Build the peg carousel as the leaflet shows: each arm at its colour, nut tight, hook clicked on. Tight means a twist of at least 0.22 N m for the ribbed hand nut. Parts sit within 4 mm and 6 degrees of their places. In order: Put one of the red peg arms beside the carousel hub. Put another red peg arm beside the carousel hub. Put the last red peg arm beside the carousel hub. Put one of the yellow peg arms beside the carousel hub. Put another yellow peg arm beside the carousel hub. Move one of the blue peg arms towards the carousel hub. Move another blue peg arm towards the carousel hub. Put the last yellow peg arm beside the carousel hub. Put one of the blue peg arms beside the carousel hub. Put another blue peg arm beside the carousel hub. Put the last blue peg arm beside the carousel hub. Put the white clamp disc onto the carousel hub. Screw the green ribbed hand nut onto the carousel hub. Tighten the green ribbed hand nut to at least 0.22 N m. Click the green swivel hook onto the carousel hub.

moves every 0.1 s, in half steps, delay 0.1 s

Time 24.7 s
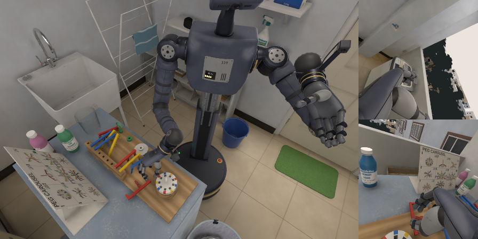C549 R473710347495594467402489483021t515529624i524565626m507565626r490540566l478539559e480695440 L587586327432496427432467565096t515512623i521394624m504394625r487393622l472396602e646646372

R475510493505534489500
R475510493505534489500
R475510493505534489500
R475510493505534489500
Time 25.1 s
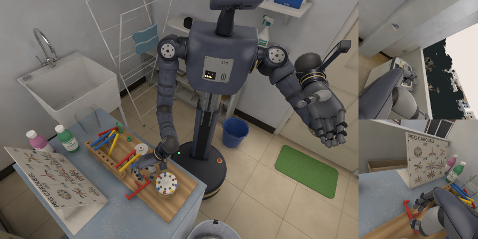C549 R468712345496596471400499509021t515529624i524565626m507565626r490540566l478539559e486694432 L587586326432496427432466565096t515512623i521394624m504394625r487393622l472396602e646646372

R475512493507534490500
R475514493507536490500e506482458
R474516495507536491500e501480459
R474518495507536491500e495478461
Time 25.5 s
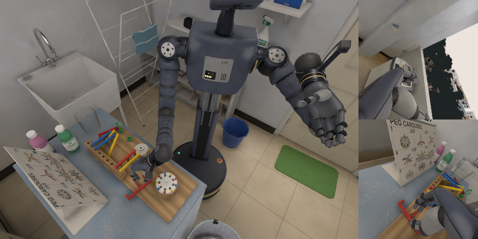C549 R462715344497597477408506538021t515529624i524565626m507565626r490540566l478539559e488690421 L587586327432496427432466565096t515512623i521394624m504394625r487393622l472396602e646646372

R477520493506536493500e486476461
R475522493507536496500e489474459
R475530493507536496500e496472457
R477540493507534496500e493472460
